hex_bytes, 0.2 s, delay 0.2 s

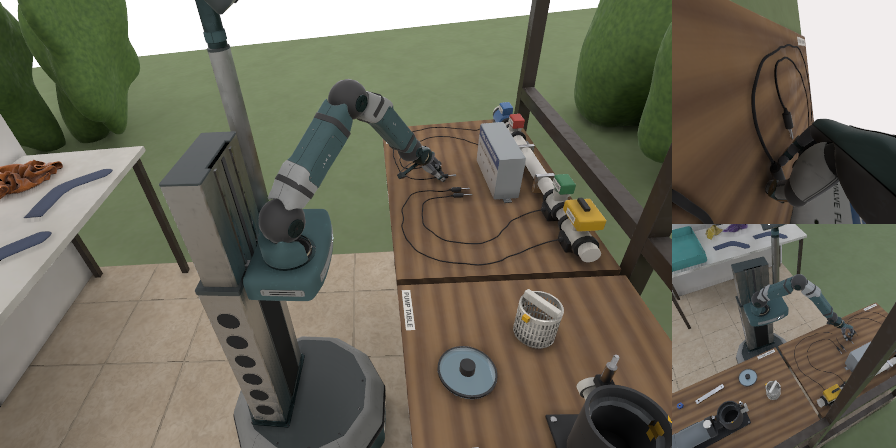R 288 825 1293, 61 79 -6, 10 0 100, 14, tips 15 26 124, 15 67 125, 6 43 74. Base. Camera 839, -7 61 79, 99 11 0

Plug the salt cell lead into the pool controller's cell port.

802801804800800800EE68028207FF8007DD7FF800800800800800800
